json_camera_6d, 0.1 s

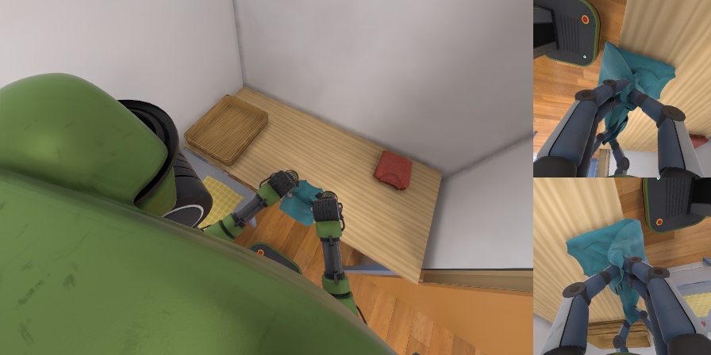R 219 135 806, -8 34 94, -69 66 -30, 0, tips 0 -10 144, 12 0 147, -12 0 147. L 111 71 839, 15 48 87, 40 -83 39, 0, tips 0 14 144, 12 1 146, -12 0 146. Base. Camera 944, 0 -45 -89
{"right": {"position": [0.219, 0.135, 0.806], "rotation": [0.723, 0.668, -0.176, -0.686, 0.663, -0.301], "gripper": 0.000, "thumb": [0.000, -0.010, 0.144], "index": [0.012, 0.000, 0.147], "middle": [-0.012, 0.000, 0.147]}, "left": {"position": [0.111, 0.071, 0.839], "rotation": [-0.906, -0.286, 0.314, 0.397, -0.831, 0.389], "gripper": 0.000, "thumb": [0.000, 0.014, 0.144], "index": [0.012, 0.001, 0.146], "middle": [-0.012, 0.000, 0.146]}, "base": [0.000, 0.000, 0.000]}

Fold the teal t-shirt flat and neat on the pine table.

{"right": {"position": [0.235, 0.117, 0.828], "rotation": [0.710, 0.675, -0.201, -0.687, 0.601, -0.408], "gripper": 0.000, "thumb": [0.000, 0.011, 0.133], "index": [0.012, -0.018, 0.137], "middle": [-0.012, -0.018, 0.136]}, "left": {"position": [0.127, 0.053, 0.860], "rotation": [-0.917, -0.282, 0.283, 0.391, -0.777, 0.493], "gripper": 0.001, "thumb": [0.000, -0.007, 0.134], "index": [0.012, 0.018, 0.136], "middle": [-0.012, 0.018, 0.136]}, "base": [0.000, 0.000, 0.000]}
